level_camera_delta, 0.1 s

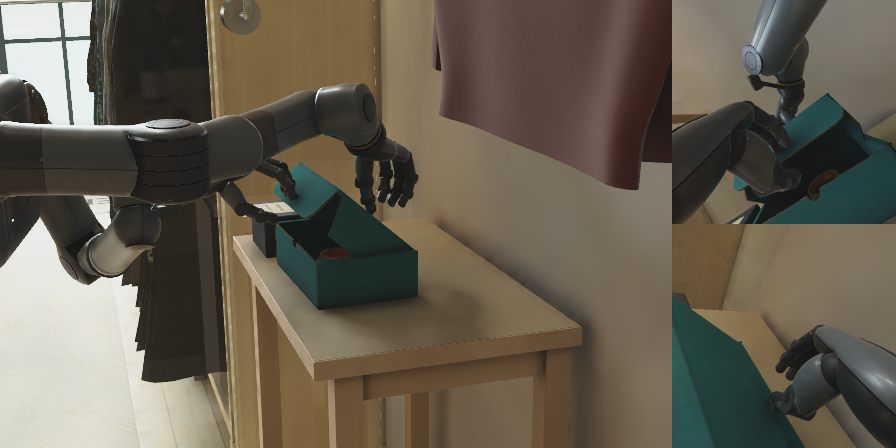R 60 385 1552, -1 98 21, 61 -16 78, 26, tips 17 25 123, 25 68 124, 6 68 125, -14 68 121. L -99 371 1491, 73 65 21, -62 76 -18, 30, tips 17 -23 124, 26 -70 125, 6 -69 124, -15 -70 121. Base. Camera 511, -1 26 96, 100 3 0

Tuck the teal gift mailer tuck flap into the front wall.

R500501500500500500504t500496501i500500500r500499500 L511510504501500495501t500500500i500499500m500500501r500501500 B500500500
